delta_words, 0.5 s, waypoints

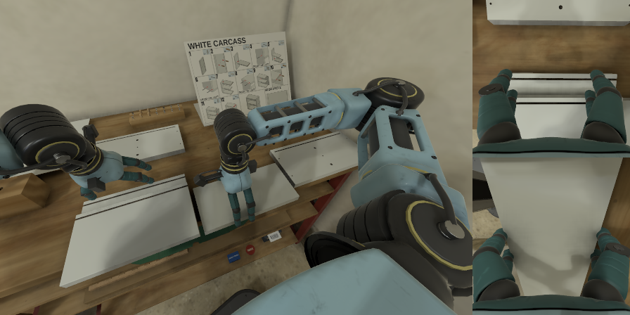R -4 424 257, 0 100 0, -37 0 93, 112, tips 19 -70 128, 19 72 127, -19 72 127, -19 -70 128. L -288 362 265, -13 93 35, 93 0 36, 112, tips 19 66 131, 19 -66 131, -19 -66 131, -19 66 131. Base. Head -35 46. Camera 438, 0 72 69, 100 0 0

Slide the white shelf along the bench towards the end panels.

R right 5 down 7 near 9 tipaway 0 close 1t500528506i500452507m500454507r500547506 L right 0m500499500r500500499 B500500500
